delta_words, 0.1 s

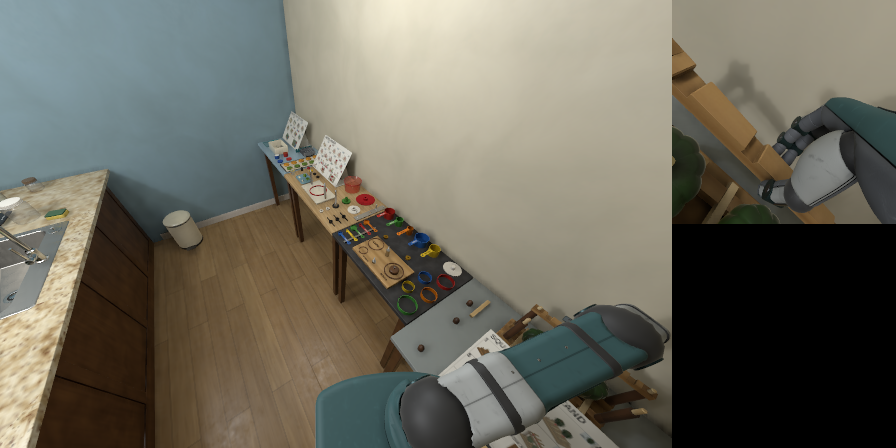R 860 825 281, 9 98 -15, 86 0 52, 27, tips 16 25 124, 23 67 125, 7 67 125. Base. Camera 1033, 0 68 73, 100 0 0

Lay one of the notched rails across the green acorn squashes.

R right 0 open 12t500494500i500507500m500507501
